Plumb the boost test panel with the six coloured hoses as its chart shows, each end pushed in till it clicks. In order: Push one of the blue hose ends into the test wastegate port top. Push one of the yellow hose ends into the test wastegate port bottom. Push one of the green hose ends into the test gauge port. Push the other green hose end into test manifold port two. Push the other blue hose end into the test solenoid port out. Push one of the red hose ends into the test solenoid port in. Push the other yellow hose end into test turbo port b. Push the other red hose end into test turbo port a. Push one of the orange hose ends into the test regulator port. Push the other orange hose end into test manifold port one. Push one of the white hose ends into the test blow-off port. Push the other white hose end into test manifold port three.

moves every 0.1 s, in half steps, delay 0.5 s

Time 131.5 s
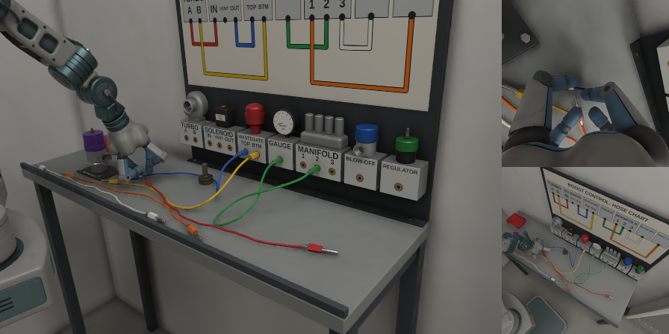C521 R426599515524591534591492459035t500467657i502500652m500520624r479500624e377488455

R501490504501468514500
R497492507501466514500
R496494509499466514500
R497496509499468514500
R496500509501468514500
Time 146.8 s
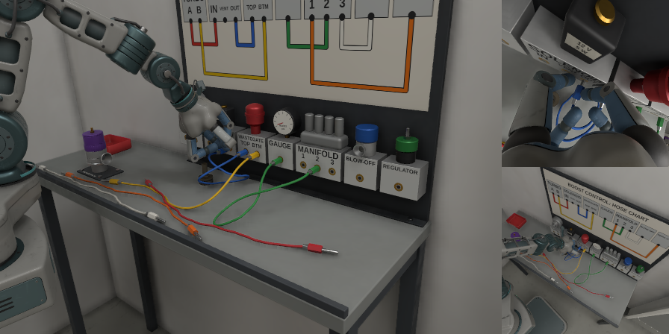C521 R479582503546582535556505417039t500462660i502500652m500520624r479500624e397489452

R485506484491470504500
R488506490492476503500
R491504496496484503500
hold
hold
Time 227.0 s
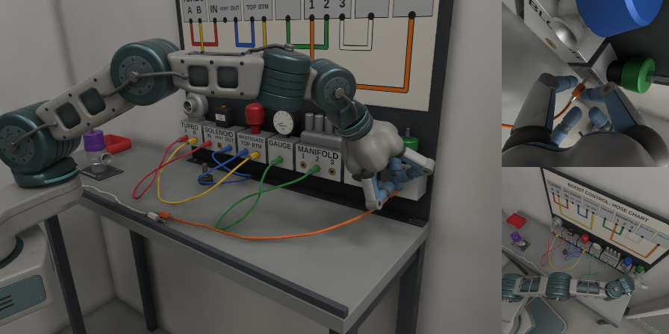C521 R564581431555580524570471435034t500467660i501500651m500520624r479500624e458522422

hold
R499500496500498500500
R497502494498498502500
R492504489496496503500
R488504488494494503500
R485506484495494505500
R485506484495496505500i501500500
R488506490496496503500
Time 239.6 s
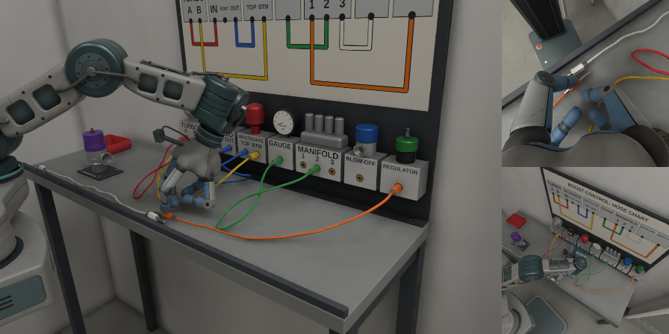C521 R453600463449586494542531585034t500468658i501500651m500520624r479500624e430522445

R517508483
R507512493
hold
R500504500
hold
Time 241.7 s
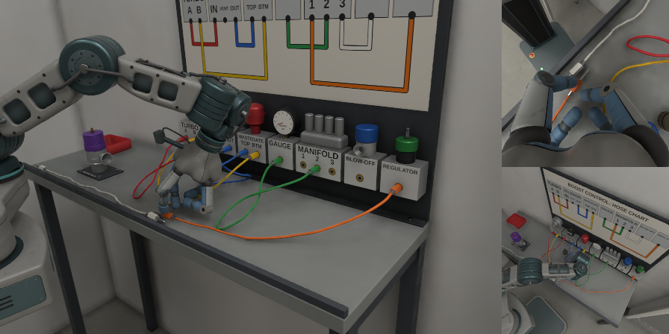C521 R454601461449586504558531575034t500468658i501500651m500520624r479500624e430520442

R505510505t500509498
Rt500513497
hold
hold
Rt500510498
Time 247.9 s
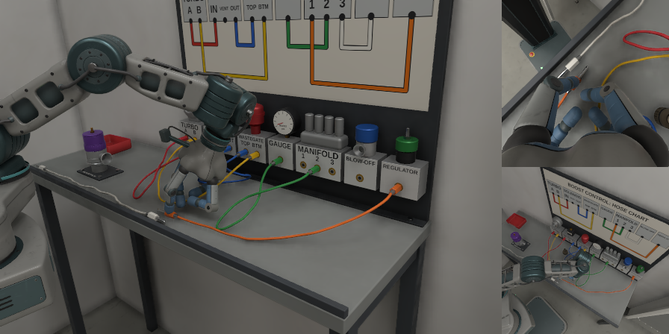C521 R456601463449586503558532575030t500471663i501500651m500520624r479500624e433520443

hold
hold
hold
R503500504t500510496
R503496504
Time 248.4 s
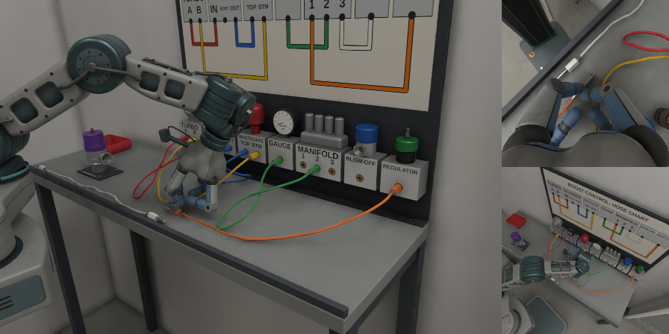C521 R456601463449586503558532575016t500485657i501500651m500520624r479500624e432520443

hold
hold
Rt500509495
hold
Rt500495499
hold
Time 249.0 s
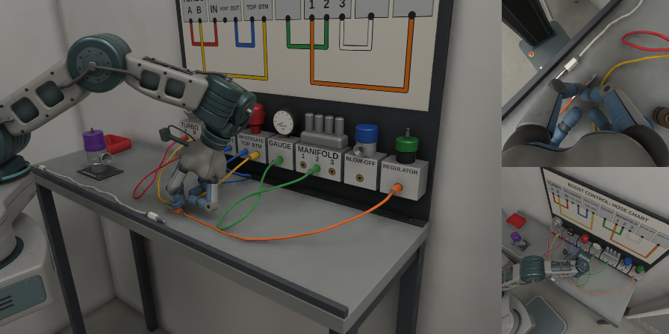C521 R456600464449586503558531575015t500487657i501500651m500520624r479500624e432519443

Rt500495499
Rt500495499
Rt500494500
Rt500492501
Rt500491501
Rt500491501
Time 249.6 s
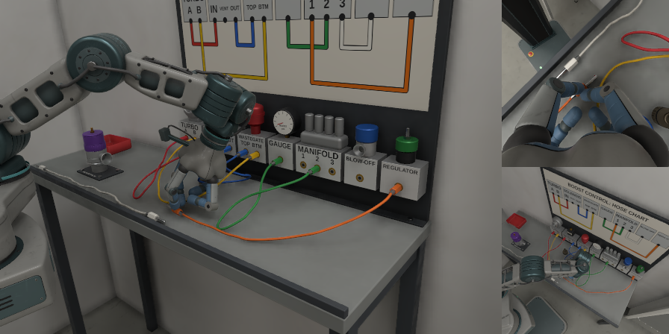C521 R456600464449586503558531575018t500483657i501500651m500520624r479500624e432519443

hold
hold
R502500502500504500500
R505504503500508500500
R504508501500512500500
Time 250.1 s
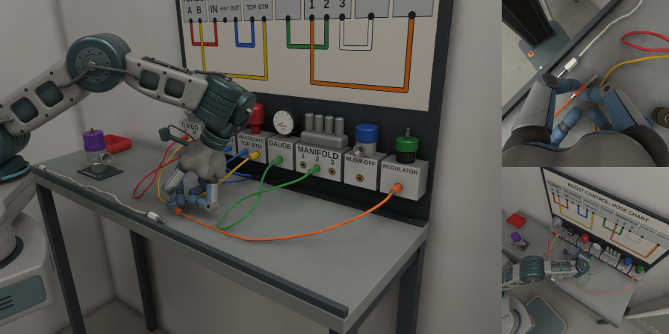C521 R456600464449586503558531575028t500473657i501500651m500520624r479500624e432519443

R502512502500514500500
R500512500502514500500
R500512500502510500500
R502508500500506498500
R502506500
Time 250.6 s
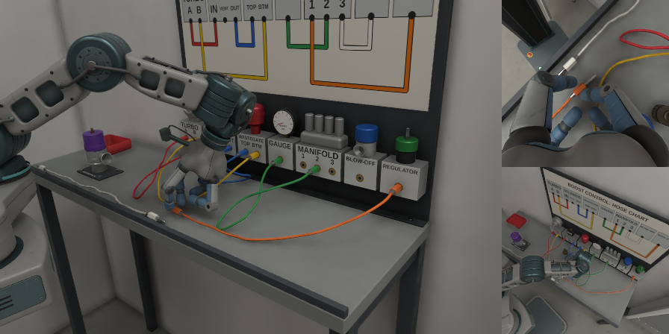C521 R456601464450586505560531573034t500467657i501500651m500520624r479500624e433519443

R500506502500500500500
hold
hold
Rt500505502
hold
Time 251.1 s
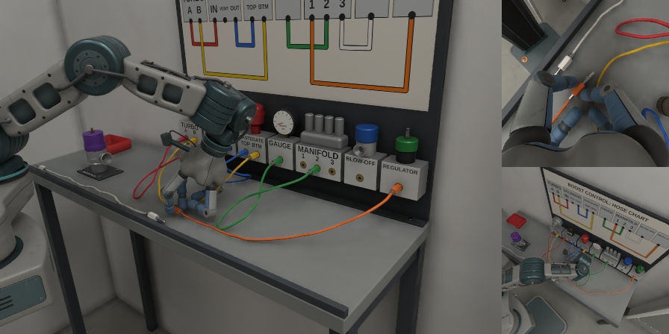C521 R457603464451586510567531567034t500467657i502500651m500520624r479500624e432520441

Rt500505502
Rt500505501
Rt500505501
Rt500505501
Rt500505501
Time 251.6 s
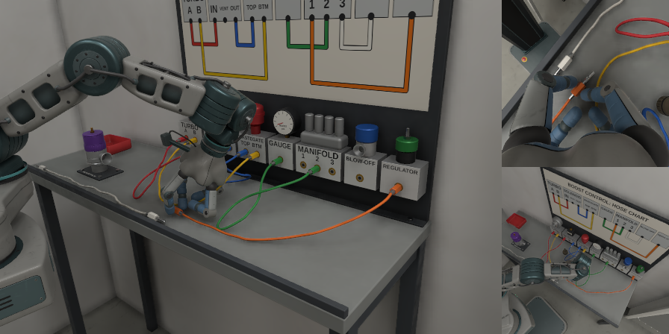C521 R457603464451586510567531567033t500468658i502500651m500520624r479500624e432520441

Rt500507500
R500506502t500511497
hold
hold
R500504502t500510497
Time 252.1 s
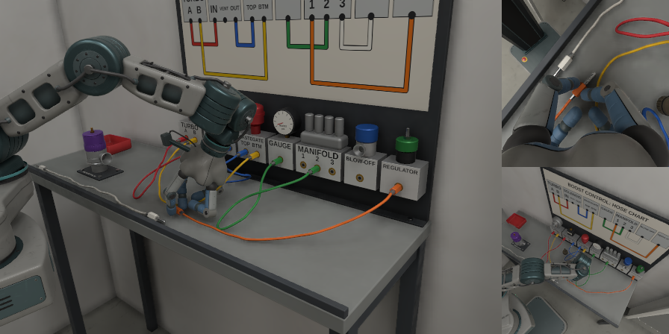C521 R457603464450586510567531567029t500473661i502500651m500520624r479500624e432520441

R500500502
R500490502
R500482502
R502472500500502498500
R504464499500508498500
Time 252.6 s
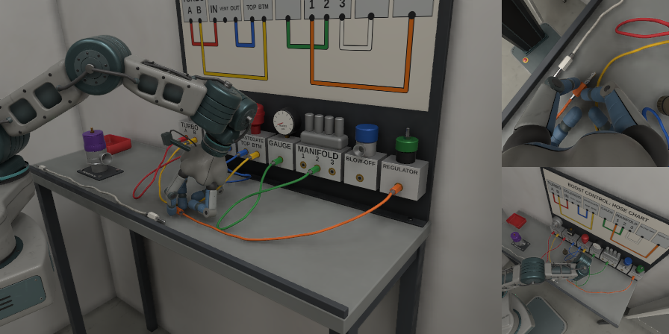C521 R457603464450586510567531567027t500474662i502500652m500520624r479500624e433520442

R508458497501520494500
R513452494501530492500
R521448490498534490500
R530448488498536490500
R538452487500538488500
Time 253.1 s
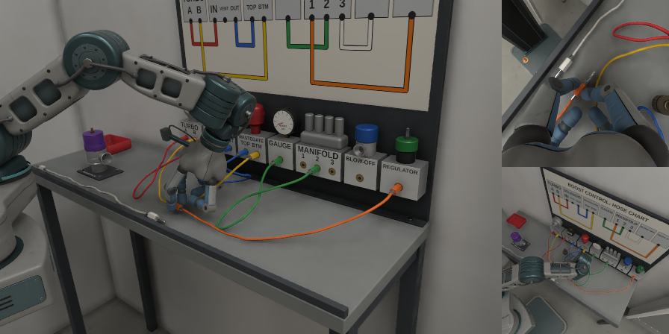C521 R457599464451587510568531567027t500475662i502500652m500520624r479500624e432517441

R542456484500538488500
R548462483500536490500
R554468486500536490500
R558474485498536488500
R558480485498536488500
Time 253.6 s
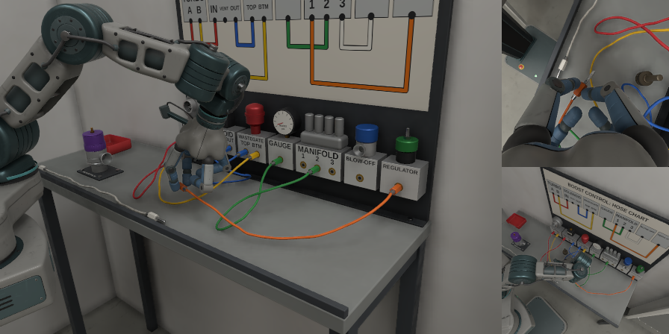C521 R462587463462590521585525546027t500475662i503500652m500520624r479500624e427505438

R559486487500538488500e501506492
R563490487500538488500e499508494
R561494489500536488500
R563496491498536488500
R563502491498538488500
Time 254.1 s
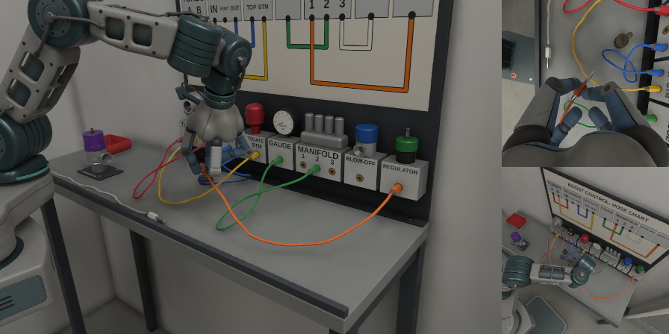C521 R476577459481593530598516514027t500475662i503500652m500520624r479500624e425499434

R562506495498538486500
R561512499498536486500
R560516503498536488500
R556520508500538488500
R549524513499538486500
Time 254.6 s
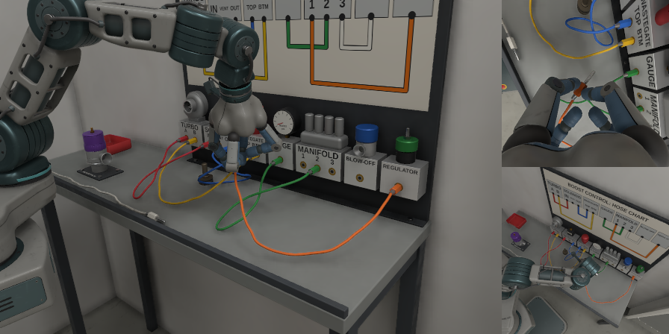C521 R493575456501595532598506481027t500475662i503500652m500520624r479500624e426500433

R537522516498536486500
R525520516496532489500
R515516514499522492500
R508510509499510496500
R503506504
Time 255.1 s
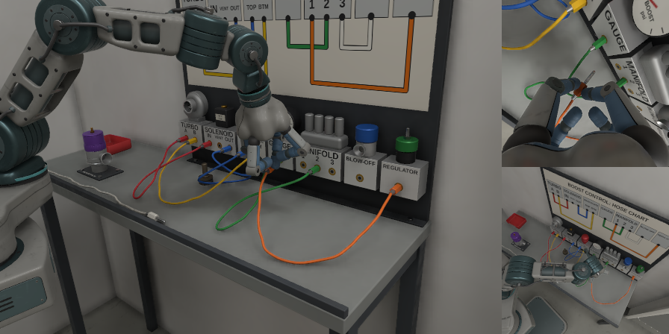C521 R510578456521594528586496448027t500475662i503500652m500520624r479500624e427503436

hold
hold
hold
hold
R503498506
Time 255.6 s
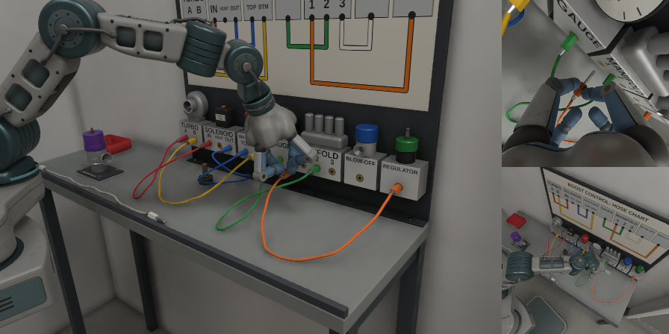C521 R516582459534592520571489430027t500475662i503500652m500520624r479500624e425504441

R508496509498498500500
R512496512498496502500
R513496514
R513498514
R510498512
R510500512504500497500
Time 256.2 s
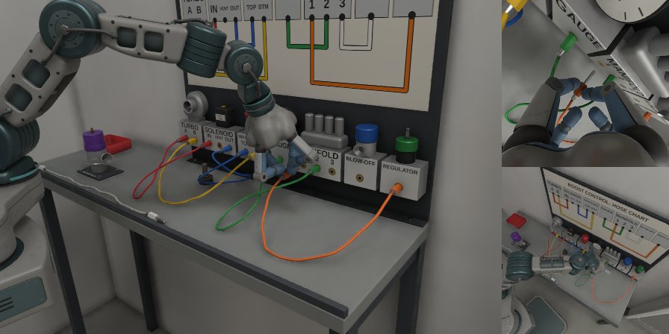C521 R517583460534592520571489430027t500475662i503500652m500520624r479500624e425504442

R508500511509498492500
R508502509514496487500
R507500507519496482500
R508500509519496482500e484508480
R505500507516498487500
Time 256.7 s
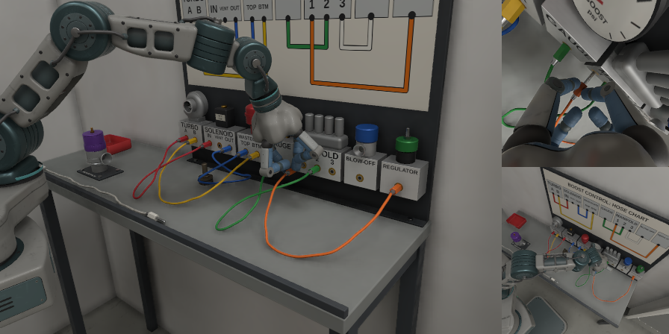C521 R520582463533592520572489431027t500475662i502500652m500520624r479500624e429506443

hold
hold
hold
R505500505
R505500507
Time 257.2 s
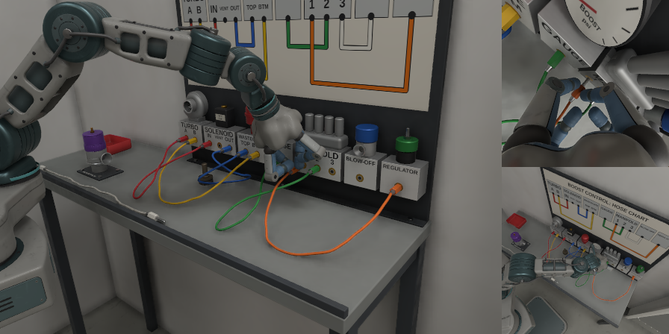C521 R522582466542585532573490432027t500475662i500500651m500520624r479500624e427506440

R508500509
R508500511
hold
hold
hold
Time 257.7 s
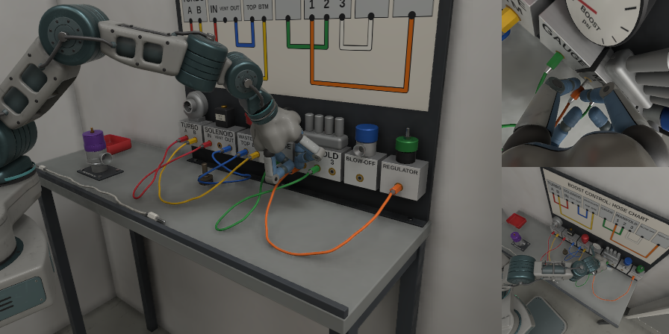C521 R522582466544583535573490432027t500475662i499500650m500520624r479500624e426507439

R500500502
Rt500495499i503500502
Ri504500503
Rt500495499
Rt500495499
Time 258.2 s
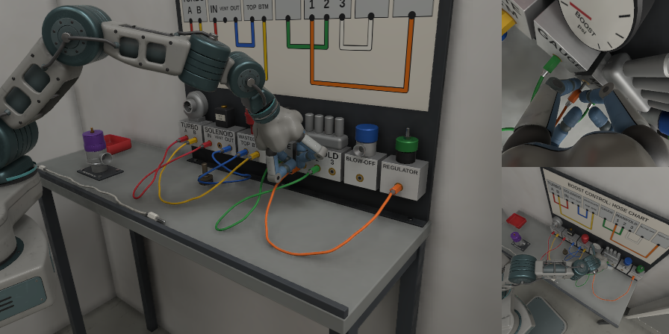C521 R523582467544582535572490432026t500476662i498500649m500520624r479500624e427507439

Rt500495498
hold
Rt500500498
Rt500502498
hold
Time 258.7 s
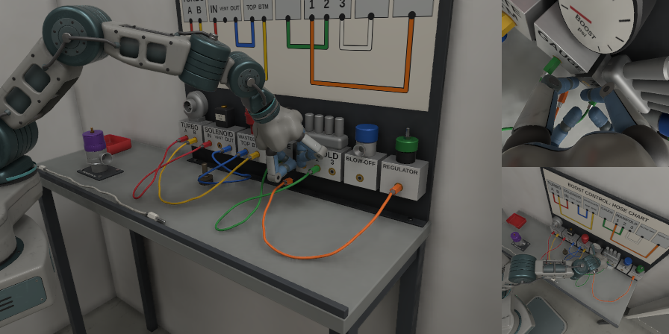C521 R523582468544582535573490432031t500471661i501500652m500520624r479500624e427507439

hold
hold
hold
R497500496500498500500
R494502491498496500500
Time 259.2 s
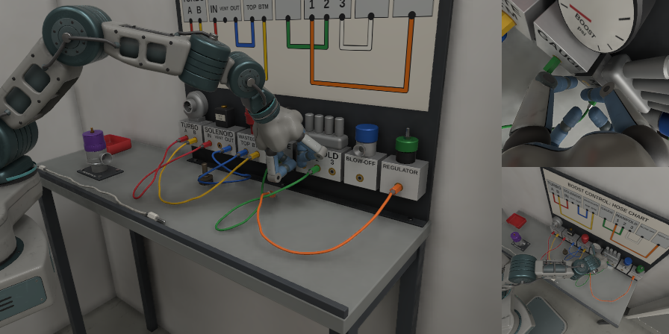C521 R523582468544582535572490432033t500469658i501500652m500520624r479500624e427507439

R489504484496496503500
R485504482495494505500
R482504481495492505500
R480504481495492505500
R483504485
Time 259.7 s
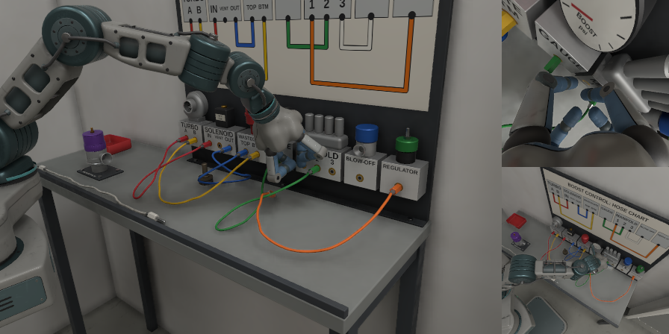C521 R523582467544582535573490432032t500469657i501500652m500520624r479500624e427507439

R488504490496496503500
hold
hold
hold
Rt500511500
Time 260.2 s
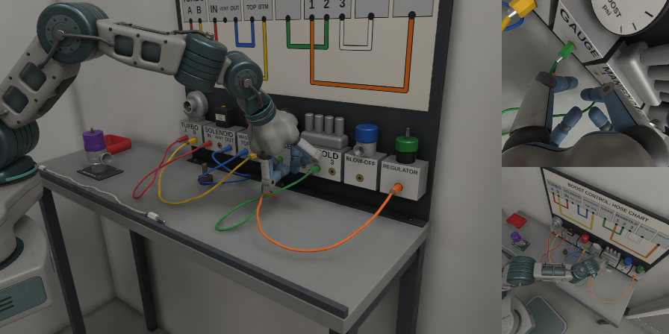C521 R518583462539585534577490437032t500469657i501500652m500520624r479500624e426506437

Rt500509503
Rt500509502
Rt500512500
Rt500512498
hold
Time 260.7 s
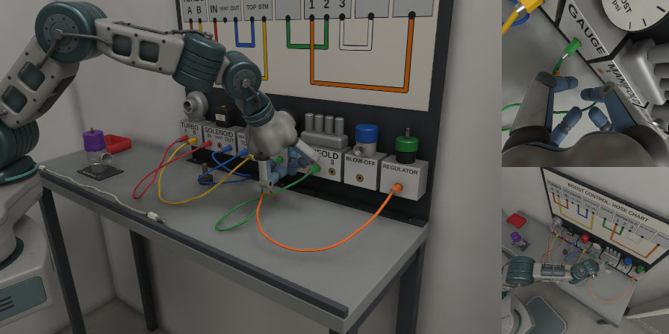C521 R517584461538586534578490438032t500470657i501500652m500520624r479500624e426506437

hold
hold
hold
R502498502
R505496503
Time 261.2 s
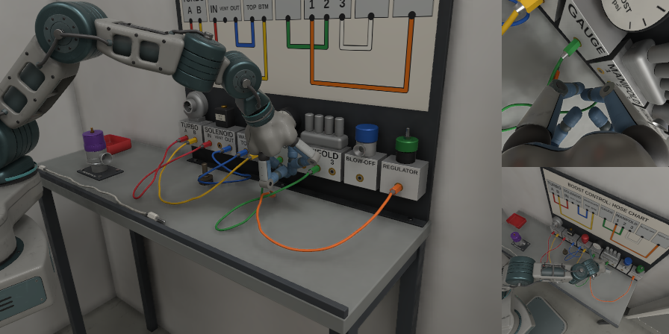C521 R517584461538586534578490438016t500486659i501500652m500520624r479500624e426506437

R505496507
R508498511
R511498514
R513500514
R513500514
R513500516
R515498516
R513500514
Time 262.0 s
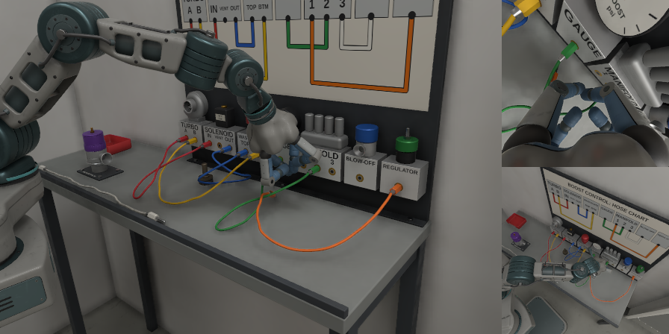C521 R519583463538586534578490438016t500486659i501500652m500520624r479500624e427506438

R510500510
R505500507i501500500
R502500502i502500500
R495502495i505500501
R490502490i507500502
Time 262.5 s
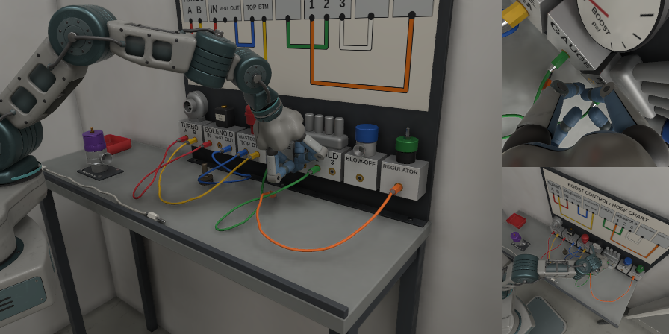C521 R522583467538586534578490438016t500486659i501500652m500520624r479500624e430507439

R487500486i505500502
R487498486i502500502
R490500488i500500501
hold
hold
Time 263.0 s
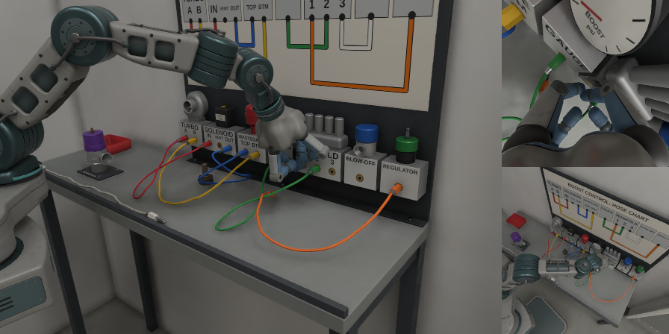C521 R523583467538586534578490438015t500486659i501500651m500520624r479500624e430507439

hold
R502500502
R507500507
R510500510
R511500514
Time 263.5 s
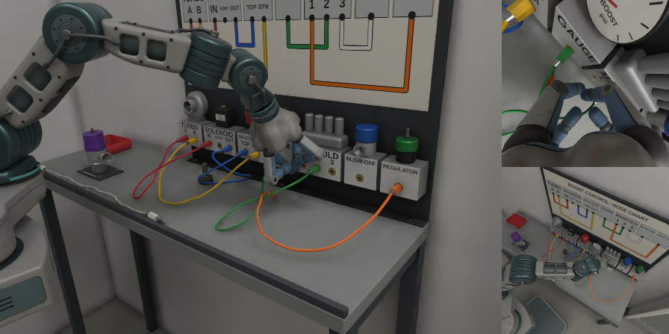C521 R520583464538586534578490438015t500486659i501500651m500520624r479500624e428506438

R513498514
R513498516
R512500512
R513502514i503500503
R510502510i507500505e503510506
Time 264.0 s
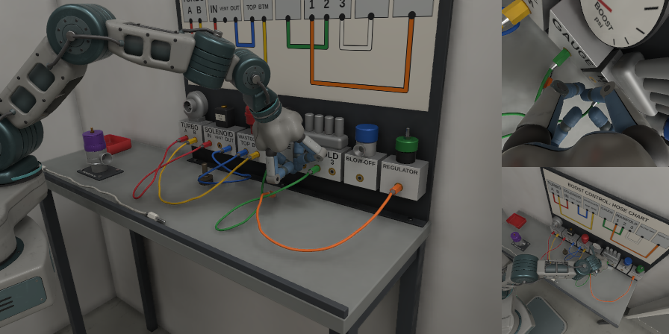C521 R521583466538586534578490438015t500486659i501500651m500520624r479500624e429507439

R505504505t500504498i513500508
R497504496i514500508
R492504491
R487502486i514500507
R485500484i508500504
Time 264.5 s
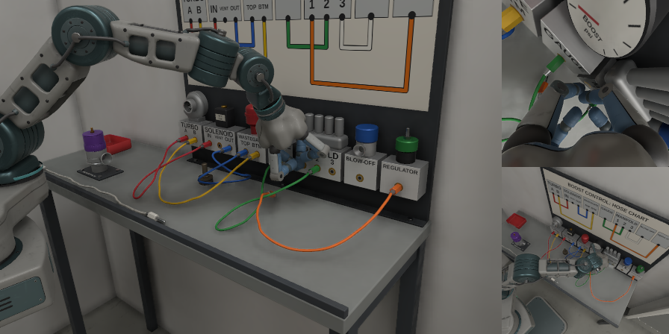C521 R523582468539586534578490438015t500487659i496500649m500520624r479500624e431507440

R487500486i502500501
R492500489i499500499
Ri498500499
R497500496
R500500498
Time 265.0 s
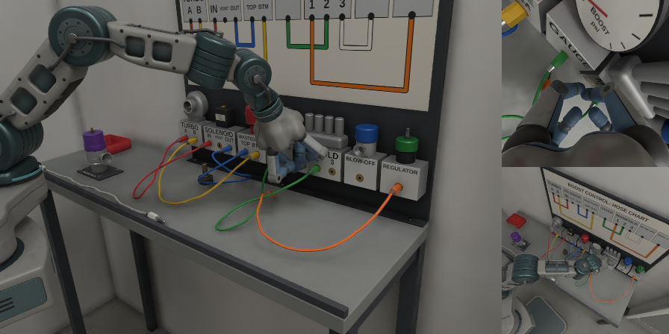C521 R522583466538586534578490438015t500486659i503500653m500520624r479500624e429507439

hold
Rt500493498
Rt500491498
Rt500491498
Rt500487500
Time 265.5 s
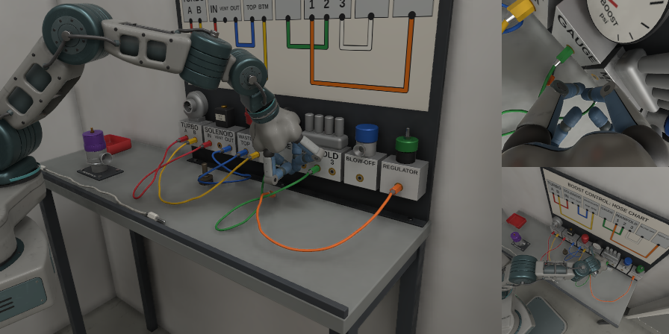C521 R520583464538586534578490438015t500486659i502500652m500520624r479500624e428506438

Rt500489500
hold
hold
hold
hold
hold
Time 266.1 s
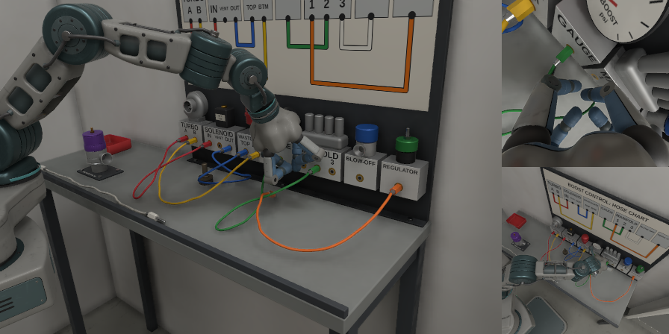C521 R520583464538586534578490438026t500476657i502500652m500520624r479500624e428506438

R495492495
R490482490
R481470475500500502500
R473462462501496506500
R465464443504490513500
R463472429508484521500
R465488419509480527500
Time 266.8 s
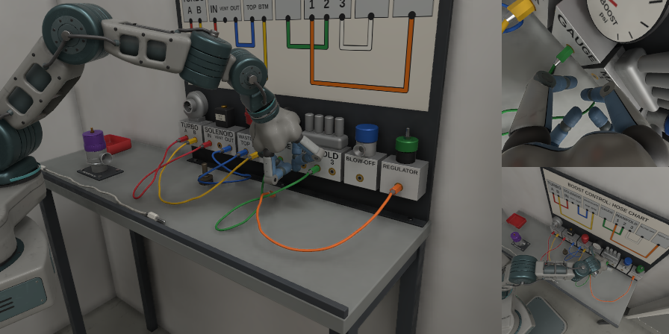C521 R520582464538586534578490438034t500468657i502500652m500520624r479500624e427506438

R467506417509480529500
R470532424509480529500
R476552437509478529500
R488562457511480526500
R496560476509482525500e584546448
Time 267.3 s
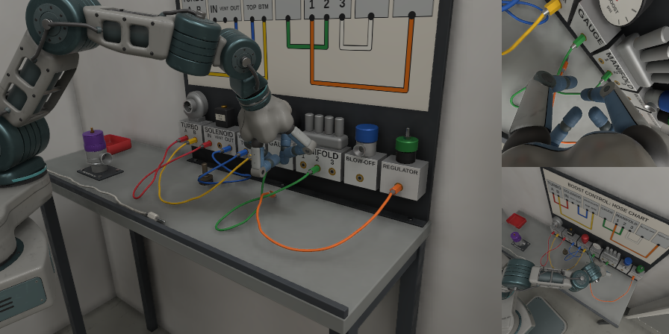C521 R512574452529588538582498443034t500468657i502500652m500520624r479500624e427501431

R498544490505488517500e554538470
R500528498503494508500
R498512500
hold
hold
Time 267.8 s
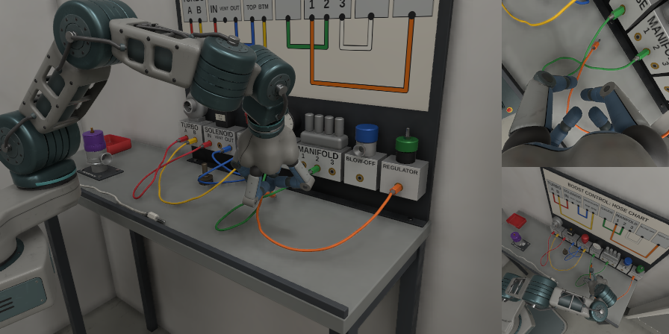C521 R505583435499588547589523459034t500468657i501500652m500520624r479500624e445507414

hold
R499500506500496500500
R498500511500492500500
R499502518500490500500e511494506
R498504521500488500500e512494508
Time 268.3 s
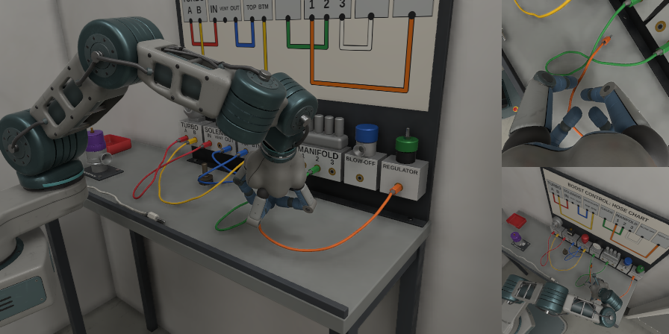C521 R504589434490586550589531465034t500468657i501500652m500520624r479500624e453512410

R498510521500486500500
R497512517500486500500
R500512510
R501508504500496500500
hold
hold
